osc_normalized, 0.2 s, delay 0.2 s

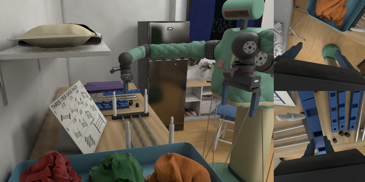R 748 -184 159, 1 0 -100, -3 -100 0, 29. L 529 562 306, 0 0 -100, 13 -99 0, 110. Base. Camera 1060 1151 590, -27 -92 -30, -96 28 -1

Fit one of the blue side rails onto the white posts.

[-0.043, 0.214, 0.140, -0.001, -0.001, -0.013, 1.00, 0.000, 0.000, 0.000, 0.000, 0.000, 0.000, -1.00, 0.000, 0.000, 0.000]
